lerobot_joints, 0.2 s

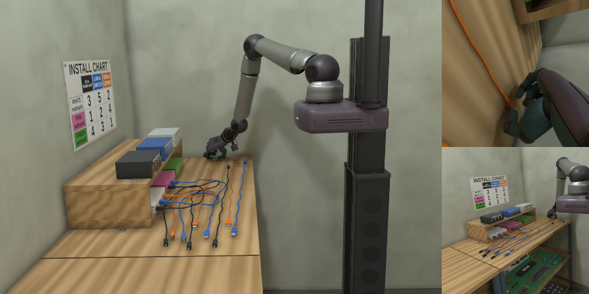R joints 50 74 1 87 -23 -31 -41, 473 -441 10, 3 -57 -82, 100 7 0, 12, tips 18 28 106, 17 66 108, 6 44 74, -10 41 66, -21 39 60. Torso joints 848. Base. Camera 341 1432 496, 5 -97 -22, -100 -4 -5
{"j1.pos": 50.4, "j2.pos": 73.8, "j3.pos": 1.3, "j4.pos": 87.3, "j5.pos": -23.0, "j6.pos": -30.8, "j7.pos": -41.4, "grip.pos": 12, "thumb_x.pos": 17.7, "thumb_y.pos": 28.0, "thumb_z.pos": 105.9, "index_x.pos": 17.4, "index_y.pos": 66.1, "index_z.pos": 107.6, "middle_x.pos": 6.2, "middle_y.pos": 43.6, "middle_z.pos": 74.3, "ring_x.pos": -9.7, "ring_y.pos": 40.5, "ring_z.pos": 66.0, "little_x.pos": -21.4, "little_y.pos": 39.2, "little_z.pos": 60.0, "t1.pos": 847.5, "forward.pos": 0.0, "left.pos": 0.0, "turn_left.pos": 0.0}

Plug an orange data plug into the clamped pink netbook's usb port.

{"j1.pos": 51.1, "j2.pos": 75.4, "j3.pos": 1.8, "j4.pos": 86.0, "j5.pos": -24.0, "j6.pos": -30.9, "j7.pos": -41.9, "grip.pos": 13, "thumb_x.pos": 17.6, "thumb_y.pos": 27.8, "thumb_z.pos": 105.9, "index_x.pos": 17.2, "index_y.pos": 66.1, "index_z.pos": 107.4, "middle_x.pos": 6.1, "middle_y.pos": 43.8, "middle_z.pos": 74.6, "ring_x.pos": -9.7, "ring_y.pos": 40.6, "ring_z.pos": 66.1, "little_x.pos": -21.2, "little_y.pos": 39.2, "little_z.pos": 60.0, "t1.pos": 847.5, "forward.pos": 0.1, "left.pos": 0.0, "turn_left.pos": 0.0}
